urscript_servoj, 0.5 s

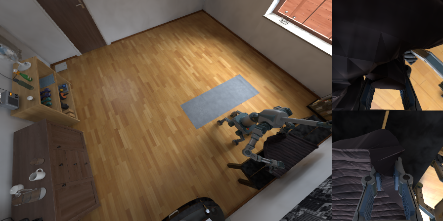R joints 80 62 -39 112 72 -99 110, 569 -347 593, 16 4 -99, -94 -31 -16, 15. L joints 15 42 -4 144 -134 90 173, 388 229 464, 23 -28 -93, -72 -69 3, 10. Torso joints 11. Base. Camera -118 -1412 2246, -37 17 -91, 49 87 -3
servoj([1.3919, 1.0787, -0.6757, 1.9615, 1.2546, -1.7279, 1.9264]) # right
rq_move(216) # right
servoj([0.2606, 0.7378, -0.0699, 2.5108, -2.3442, 1.5688, 3.0170]) # left
rq_move(229) # left
set_torso([0.011])
set_base([0.000, 0.000, 0.0000])

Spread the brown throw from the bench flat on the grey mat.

servoj([1.4485, 1.0492, -0.6510, 1.9943, 1.2285, -1.7671, 2.0659]) # right
rq_move(233) # right
servoj([0.6418, 0.6245, -0.0099, 2.4620, -2.3031, 1.9115, 3.0178]) # left
rq_move(240) # left
set_base([0.000, 0.000, 0.0001])
